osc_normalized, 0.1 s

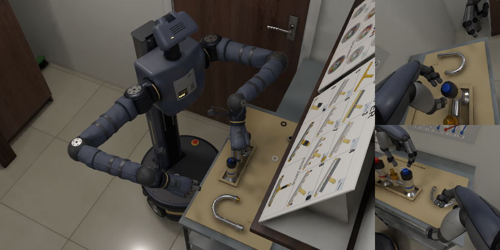R 459 -311 141, -20 46 -86, 91 42 1, 54, tips 15 12 124, 24 81 125, 7 81 125, -10 40 66, -22 39 59. L 506 -98 164, -1 -6 -100, -78 63 -3, 32, tips 15 -24 124, 23 -70 125, 6 -70 125, -10 -39 62, -22 -40 56. Base. Camera 1143 -833 1556, -49 40 -77, 69 73 -7

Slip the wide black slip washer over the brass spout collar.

[0.000, 0.000, 0.000, 0.000, 0.000, 0.000, -0.13, 0.000, 0.000, 0.000, 0.000, 0.000, 0.000, 0.000, 0.000, 0.000, 0.000, 0.000, 0.000, 0.000, 0.000, 0.000, -0.003, 0.051, 0.007, 0.000, 0.000, 0.000, 0.33, 0.000, 0.000, 0.000, 0.000, 0.000, 0.000, 0.000, 0.000, 0.000, 0.000, 0.000, 0.000, 0.000, 0.000, 0.000, 0.000, 0.000, 0.000]
